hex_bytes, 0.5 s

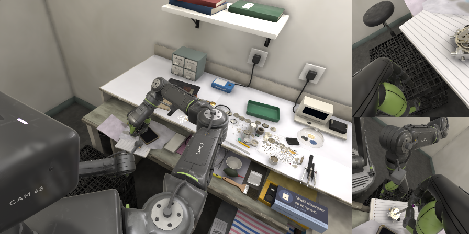R -111 653 604, -11 99 -5, -73 -11 -67, 0, tips 18 38 105, 20 53 108, 7 45 63, -11 43 56, -22 42 51. L -178 823 531, 20 97 14, 87 -11 -49, 13, tips 15 -27 124, 16 -67 125, 6 -43 74, -10 -40 66, -21 -39 60. Camera 1544, 5 67 74, 100 -7 0

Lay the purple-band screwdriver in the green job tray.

7F981574D800800800FFD8008008008008008008008008008008008008008008007F97FE7F5800800800DE9800800800800800800800800800800800800800800800
